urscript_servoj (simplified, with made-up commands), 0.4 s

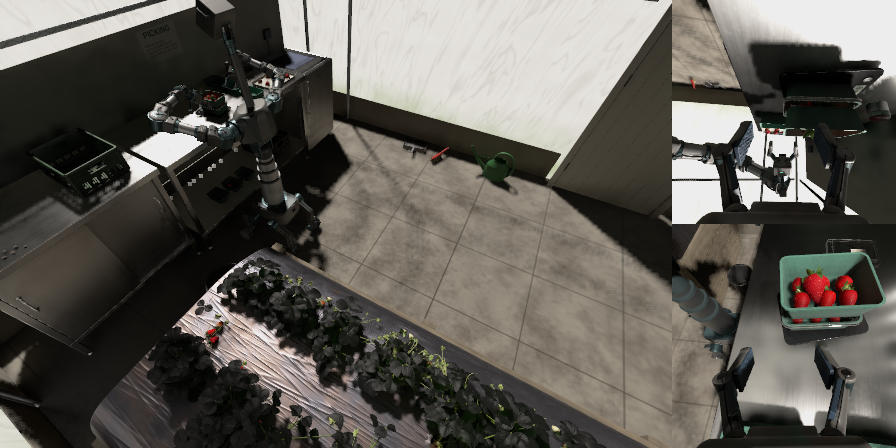R joints 104 65 -75 83 -46 96 -67, 500 -315 333, -7 70 -71, 100 9 0, 76. L joints 123 36 -99 108 126 -47 160, 469 -35 334, 6 -71 -71, 100 9 0, 76. Torso joints 247. Base. Camera -1263 1242 1360, 32 -57 -76, -87 -49 -1
right: servoj([1.8136, 1.1317, -1.3156, 1.4455, -0.8053, 1.6683, -1.1651])
right: rq_move(53)
left: servoj([2.1553, 0.6263, -1.7255, 1.8794, 2.1955, -0.8124, 2.7874])
left: rq_move(53)
set_torso([0.247])
set_base([0.000, 0.000, 0.0000])

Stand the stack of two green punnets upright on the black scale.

right: servoj([1.8182, 1.1333, -1.3118, 1.4456, -0.8008, 1.6788, -1.1621])
left: servoj([2.1583, 0.6293, -1.7193, 1.8808, 2.2028, -0.8209, 2.7880])
set_base([0.000, 0.000, -0.0003])
